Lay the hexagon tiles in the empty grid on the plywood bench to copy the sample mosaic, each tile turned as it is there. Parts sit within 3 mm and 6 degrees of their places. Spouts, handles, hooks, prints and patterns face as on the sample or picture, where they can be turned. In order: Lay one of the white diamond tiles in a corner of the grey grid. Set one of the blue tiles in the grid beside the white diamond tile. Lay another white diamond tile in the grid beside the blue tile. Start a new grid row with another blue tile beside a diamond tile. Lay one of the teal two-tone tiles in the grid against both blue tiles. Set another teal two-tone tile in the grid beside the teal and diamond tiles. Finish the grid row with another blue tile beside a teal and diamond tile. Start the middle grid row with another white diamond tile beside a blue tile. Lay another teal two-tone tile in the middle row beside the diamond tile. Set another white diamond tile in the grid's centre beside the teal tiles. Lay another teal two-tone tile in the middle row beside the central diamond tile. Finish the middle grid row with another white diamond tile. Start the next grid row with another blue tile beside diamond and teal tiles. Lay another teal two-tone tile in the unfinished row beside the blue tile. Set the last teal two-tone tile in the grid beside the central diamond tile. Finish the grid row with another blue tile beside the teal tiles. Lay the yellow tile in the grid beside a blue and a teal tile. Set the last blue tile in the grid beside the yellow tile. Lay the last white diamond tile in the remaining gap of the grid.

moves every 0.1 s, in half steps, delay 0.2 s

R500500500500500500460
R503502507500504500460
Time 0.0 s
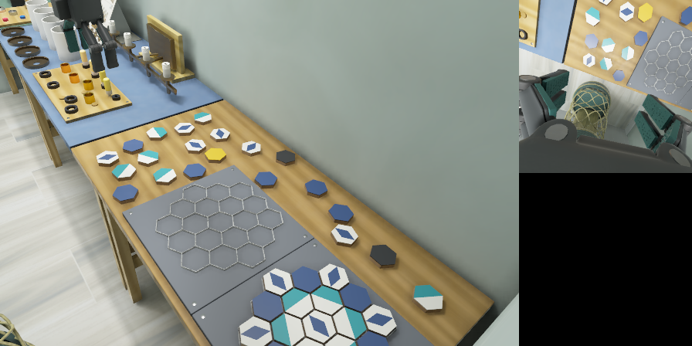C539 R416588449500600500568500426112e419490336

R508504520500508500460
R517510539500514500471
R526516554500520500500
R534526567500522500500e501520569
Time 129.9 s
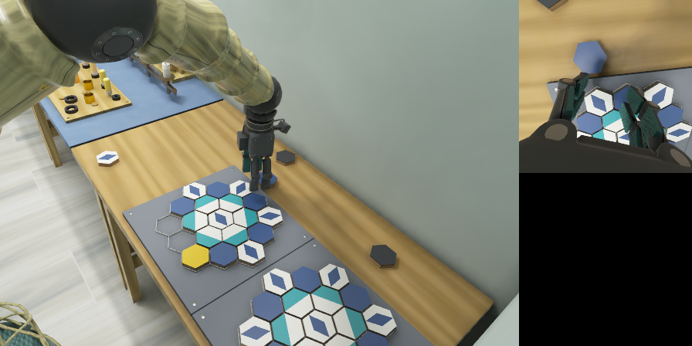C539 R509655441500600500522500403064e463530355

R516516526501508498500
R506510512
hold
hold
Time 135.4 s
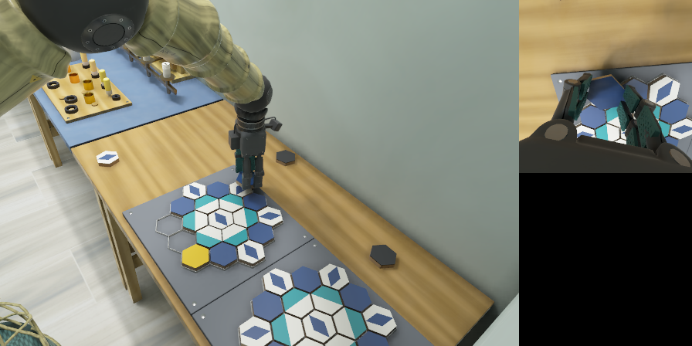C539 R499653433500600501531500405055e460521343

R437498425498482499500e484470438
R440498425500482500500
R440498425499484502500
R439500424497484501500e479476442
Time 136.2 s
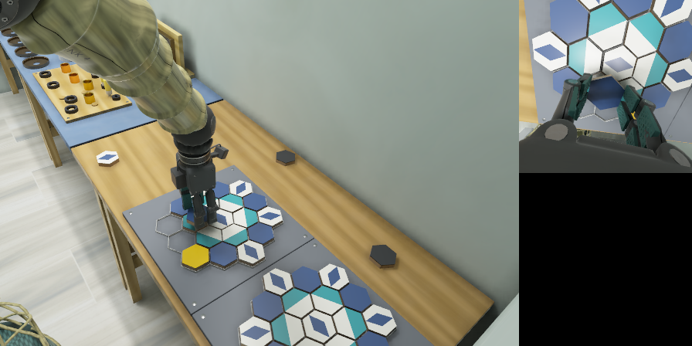C539 R472653399501600501554500416055e451508317

R481510478497492501500
R491506489499496502500
hold
hold
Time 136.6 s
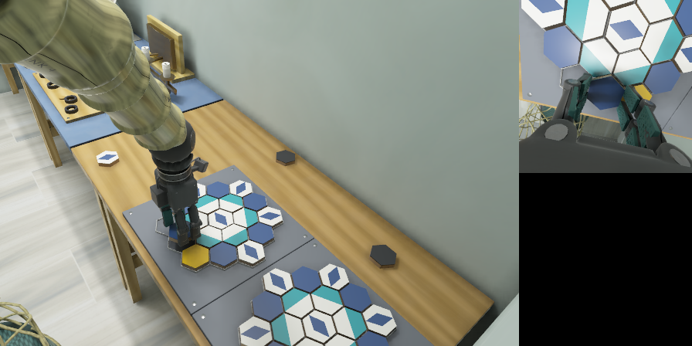C539 R466656392500600500561500421055e451508313

hold
R500508500
R501518498
R501520498498502499500
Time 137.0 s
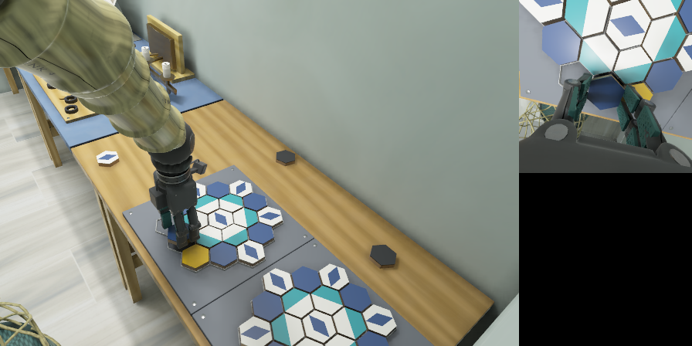C539 R466656392500600500562500421055e451509314

R500514500
R499508502501500498500
R499504502501500498509
R498502499500500500500
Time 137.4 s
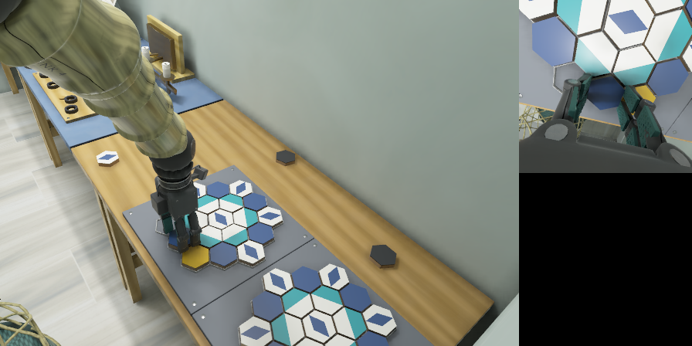C539 R466660391500600499561499421055e452509317

hold
hold
hold
hold
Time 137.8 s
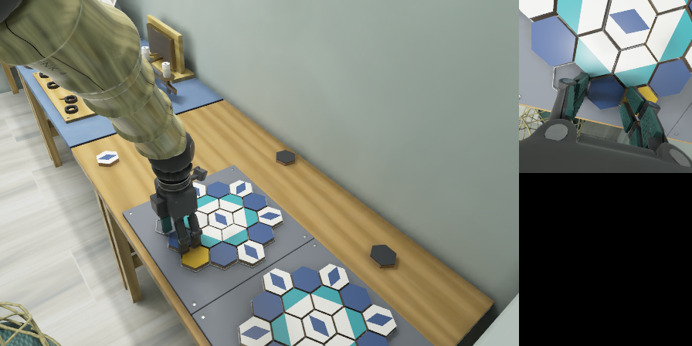C539 R466660391500600500561500421064e452509317

R499498502
R499488502
R497476505
R483472517500496500500e492492494
R469474534500492500500e493490510
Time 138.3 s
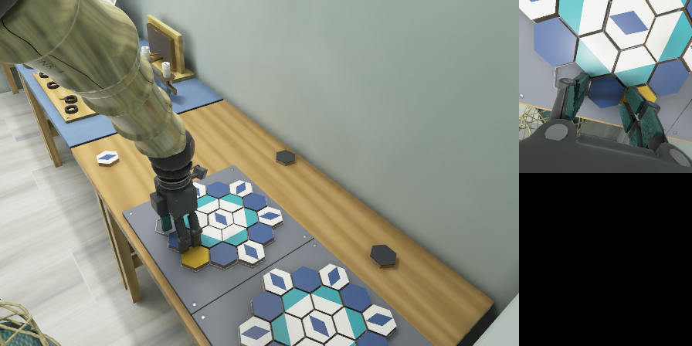C539 R466658392500600500561500421064e451508316

R456480550500492500500e489486536
R446486565500492500500e489486558
R436492575500492500500e489488572
R431496579500490500500e486492580
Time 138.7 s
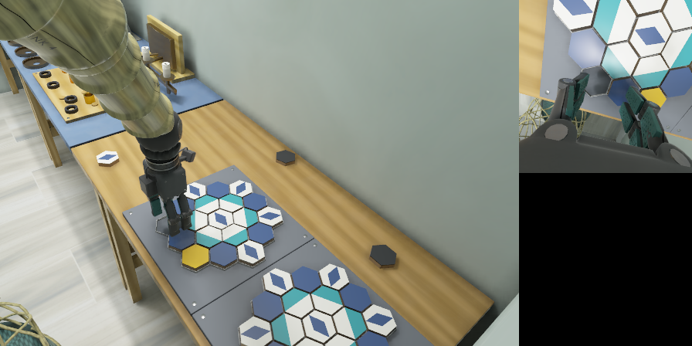C539 R457653402501600500566499425064e449505324

R431500579502490501500
R431500579502490501500
R430500580502490501500e482498582
R429500582502492501500e484504579
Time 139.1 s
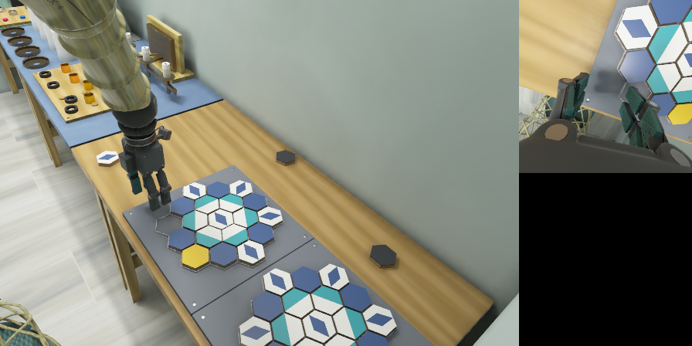C539 R442653419501600500571499430064e444503343

R431502579501492503500e481506577
R431502579501490503500e478508577
R430500580502490501500e477508576
R430502580502492501500e475510575
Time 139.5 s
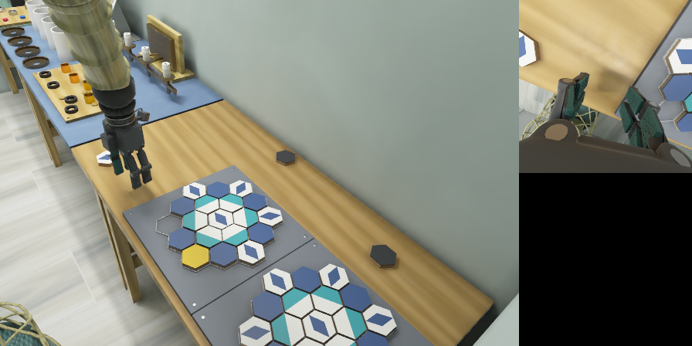C539 R427653437500600499576499435064e439504361

R431504579502492501500e473514574
R432506577502490501500e473518571
R440510570502490501500e476520566
R450516558502492501500e479520558
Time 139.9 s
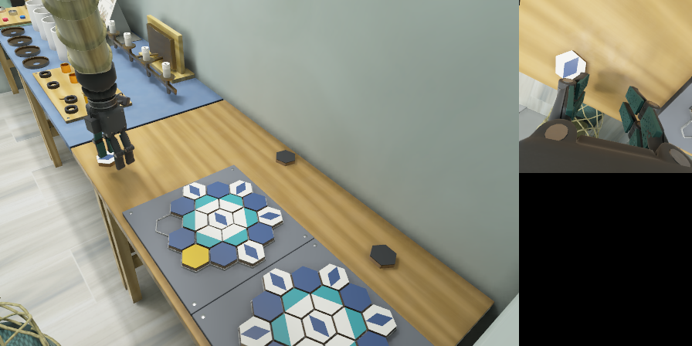C539 R411654455500600499580499440064e433506378

R466520539502494501500e485518546
R479518524502494501500e491516530
R492510512e498510513
R498504503e501504503
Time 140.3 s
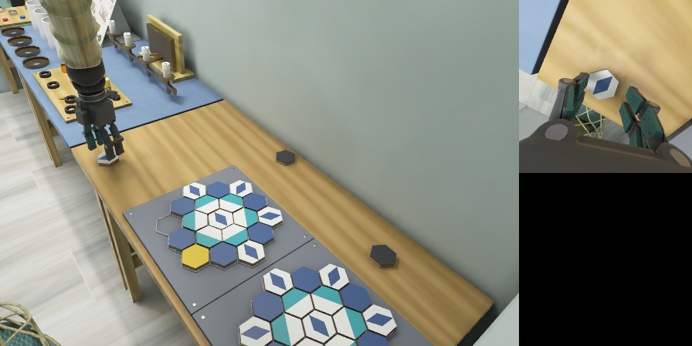C539 R403658464500600500584500445064e429510389

Re501500498
hold
hold
R501510498
R501522498
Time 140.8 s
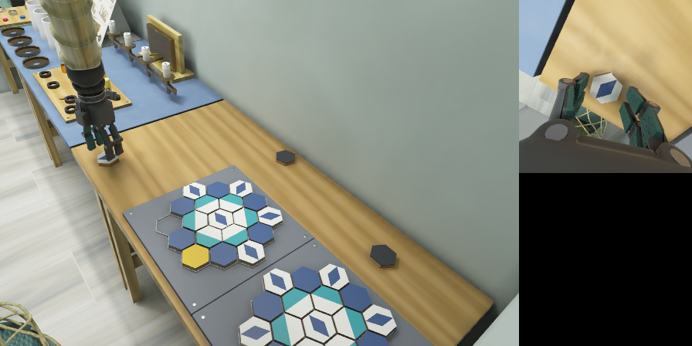C539 R403659465500600500584500445064e429511389

R500524500
R500518500500500500497
R500512500
hold
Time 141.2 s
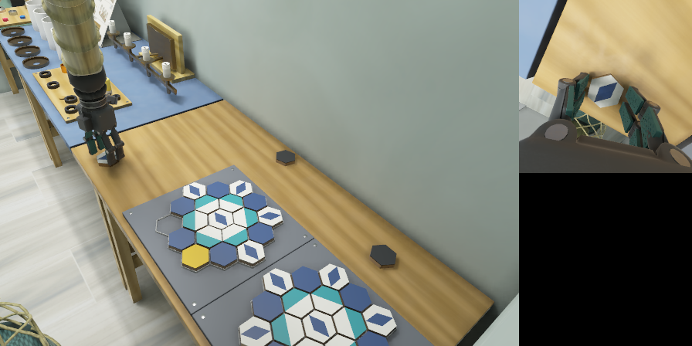C539 R403663465500600500584500445062e429513392

hold
R498500499501500498492
hold
hold
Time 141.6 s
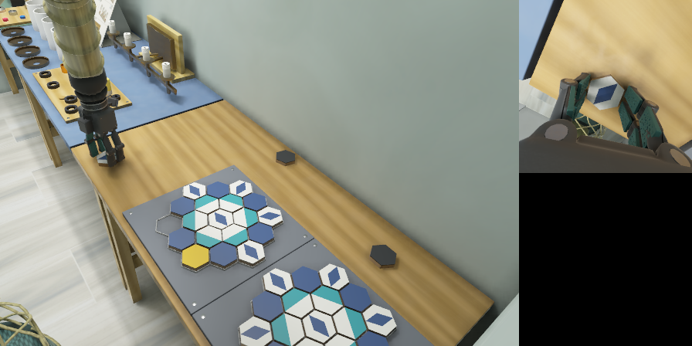C539 R403664465500600500584500445054e428513393

hold
hold
hold
R501482498e510496485
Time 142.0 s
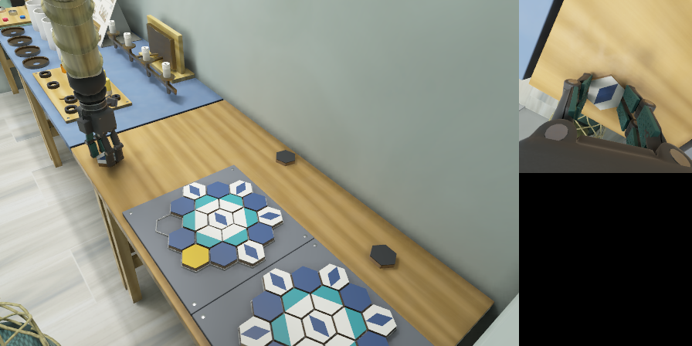C539 R403664464500600500584500445055e428513393

R505466496
R514460483500504500500
R526462469500508500500
R542470454500510500500
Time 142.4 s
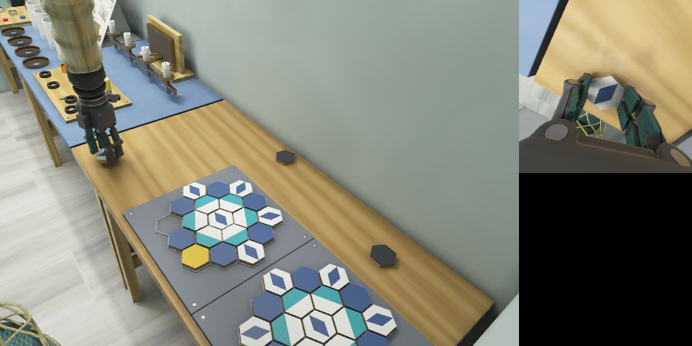C539 R405658463500600500583500444055e430510388

R554480440499510502500e529482433
R562488431499510502500e534488429
R566494426498510499500e530488428
R566496426498510499500e527490429
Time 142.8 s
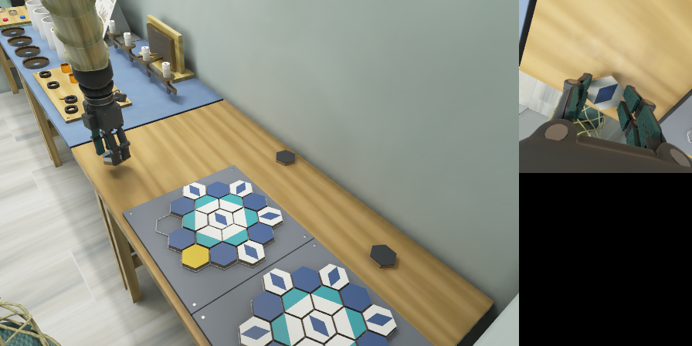C539 R416654450499600500579501438055e435505373

R566498426500510500500e526492428
R568500426500510500500e524494427
R567500425498510499500e522496425
R567498425498510499500e521498424
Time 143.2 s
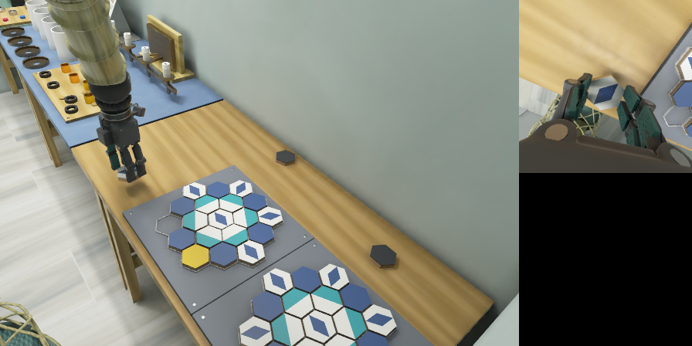C539 R430653434499600501574501432055e441504356

R567498425498512499500e519498423
R567500425498512499500e518502425
R566502426498510499500e516504428
R559506436498510499500e512504440
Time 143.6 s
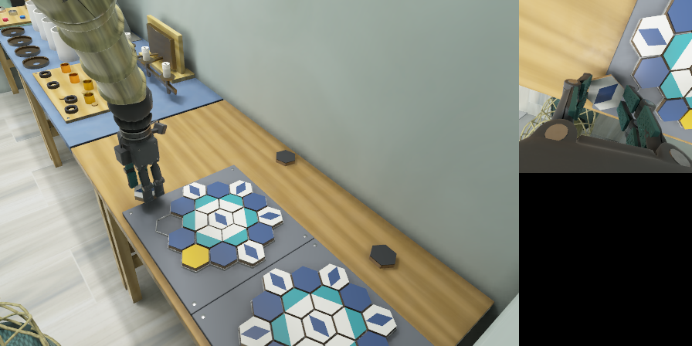C539 R445653417499600501568501426055e446504338

R549508446499510497500e509506455
R535510463498508499500
R520510478498506499500
R510506490
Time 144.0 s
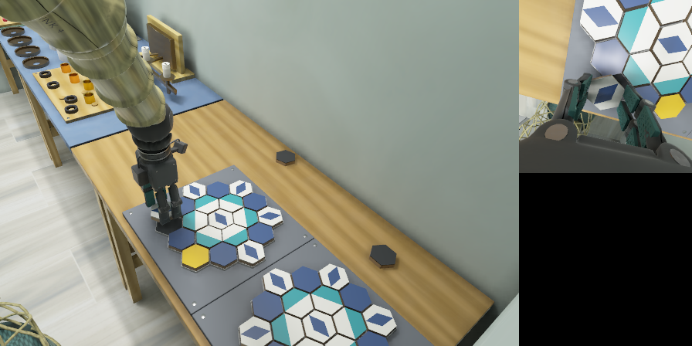C539 R455655405499600501562501422055e449506327

hold
hold
hold
R502508501498498499500
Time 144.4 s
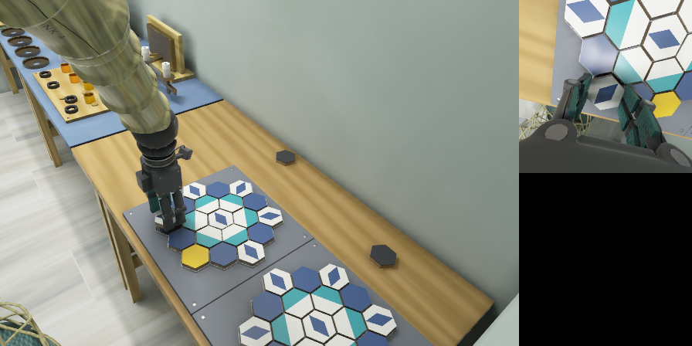C539 R457656403500600500561500421055e449506327

R503516499
R501518498
R498514499
R497508501
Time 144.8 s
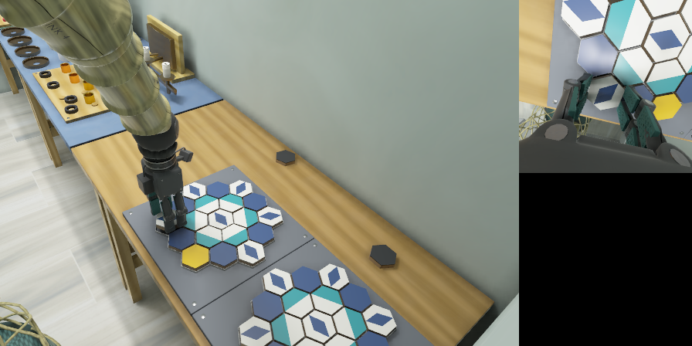C539 R457659403500600500562499421055e450506329

R499504502500500500509
R500502500
hold
hold
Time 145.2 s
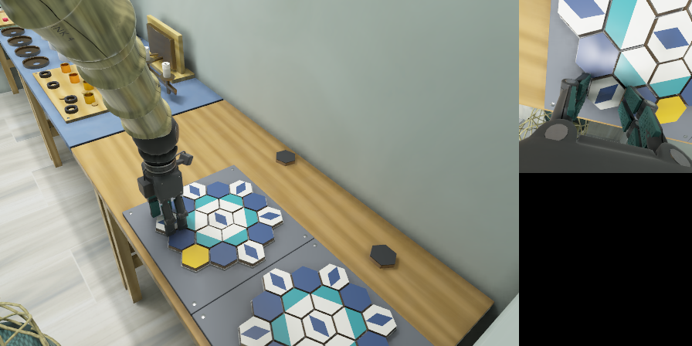C539 R457660403500600500562499421064e450507331

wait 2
R500484500
R498466499e492490470
R493444495e484482453
R490428490e475474441
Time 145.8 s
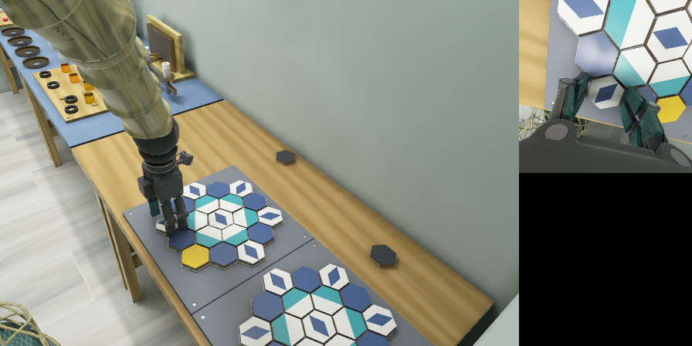C539 R457658403500600500562499421064e449506327

R483414486e464470429
R476410479e457468424
R470418472e458472427
R469432471e461476434
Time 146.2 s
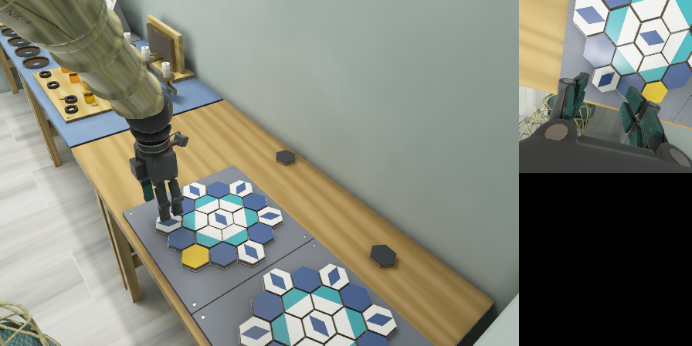C539 R454641400501600500562500421064e441499312

R473452476e470484452
R480472484
R490488493
hold
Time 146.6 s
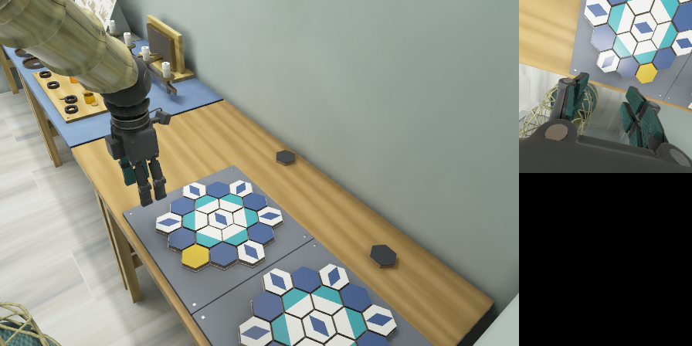C539 R448628395501600500562500421064e434495301

R500500500
hold
hold
hold
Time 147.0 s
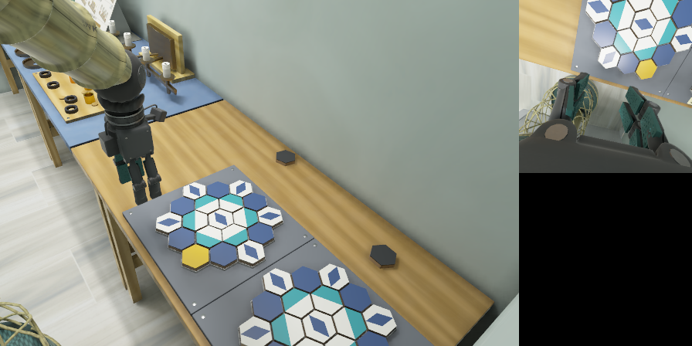C539 R448627394500600500562500421064e434495301

hold
hold
hold
hold
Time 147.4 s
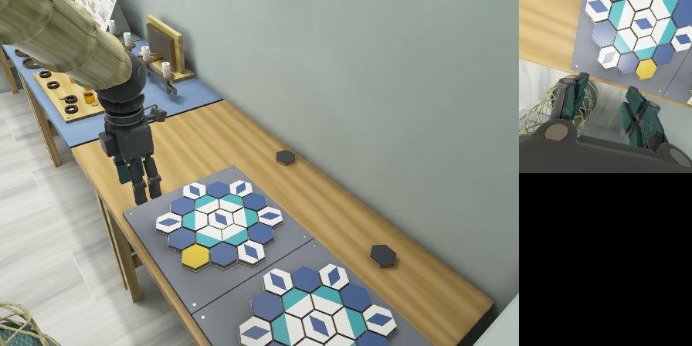C539 R448627394500600500562500421064e434495301

hold
hold
hold
hold
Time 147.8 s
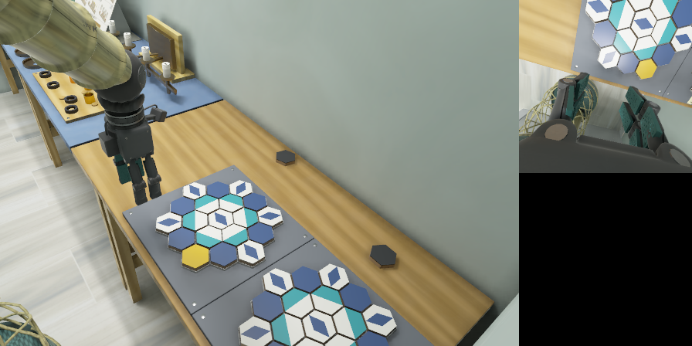C539 R448627394500600500562500421064e434495301

done
